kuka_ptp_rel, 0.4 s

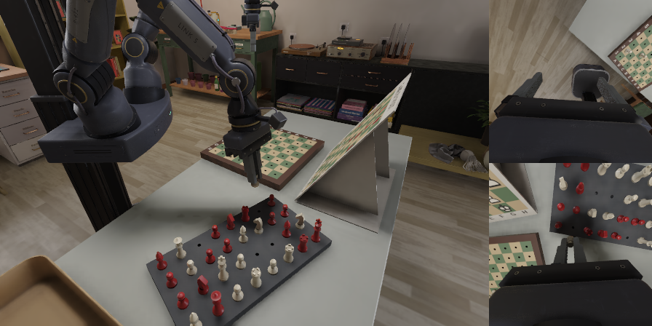R joints 10 34 -13 95 -25 37 34, 499 -387 113, 14 -11 -98, -60 -80 0, 11. L joints 1 24 -3 79 -19 76 0, 504 309 289, 0 0 -100, 0 -100 0, 110. Torso joints 507. Base. Camera 492 -877 468, -3 84 -55, 100 2 -2

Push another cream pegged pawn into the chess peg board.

R: PTP_REL {A1 -15.51, A2 -0.53, A3 -5.02, A4 11.81, A5 -4.51, A6 -5.29, A7 16.99}
R: GRIP(0.2)
